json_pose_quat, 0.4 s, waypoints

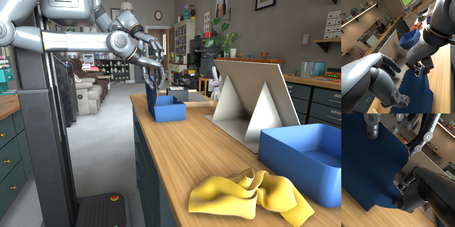R 355 -183 967, 20 5 -98, 96 21 21, 0, tips 17 37 123, 24 51 124, 6 50 125, -13 49 121. L 355 -96 1063, 11 -12 -99, -68 71 -16, 62, tips 17 -7 123, 27 -85 125, 6 -86 124, -13 -40 67. Base. Camera 194 -1040 1096, 25 93 -27, 97 -26 -1
{"right": {"position": [0.355, -0.183, 0.967], "rotation": [0.064, 0.623, 0.775, 0.084], "gripper": 0.000, "thumb": [0.017, 0.037, 0.123], "index": [0.024, 0.051, 0.124], "middle": [0.006, 0.050, 0.125], "ring": [-0.013, 0.049, 0.121]}, "left": {"position": [0.355, -0.096, 1.063], "rotation": [0.030, -0.371, 0.925, -0.077], "gripper": 0.062, "thumb": [0.017, -0.007, 0.123], "index": [0.027, -0.085, 0.125], "middle": [0.006, -0.086, 0.124], "ring": [-0.013, -0.040, 0.067]}, "base": [0.000, 0.000, 0.000]}

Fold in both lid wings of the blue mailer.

{"right": {"thumb": [0.020, 0.058, 0.115], "index": [0.023, 0.039, 0.118], "middle": [0.006, 0.042, 0.120], "ring": [-0.013, 0.047, 0.119]}, "left": {"position": [0.373, -0.099, 1.064], "rotation": [0.031, -0.383, 0.920, -0.076], "thumb": [0.017, -0.007, 0.124], "index": [0.027, -0.086, 0.125], "ring": [-0.013, -0.040, 0.066]}}
